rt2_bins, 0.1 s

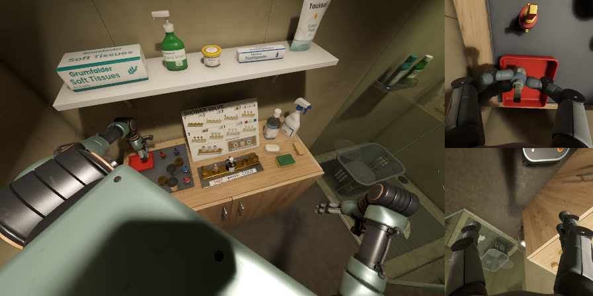R 461 -256 1013, 0 0 -100, 0 100 0, 126, tips 0 -75 146, 12 74 147, -12 74 147. L 314 676 902, 0 -1 -100, -66 -75 1, 17, tips 0 18 129, 12 -16 130, -12 -17 131. Base. Head 32 54. Camera 114 41 1661, 50 31 -81, 53 -85 0

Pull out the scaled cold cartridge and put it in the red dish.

0 128 128 128 128 128 128 0 128 128 128 128 128 128 128 128 128 128 128 123 128 128 128 250 128 128 128 128 128 128 128 128 128 128 128 128 128 128
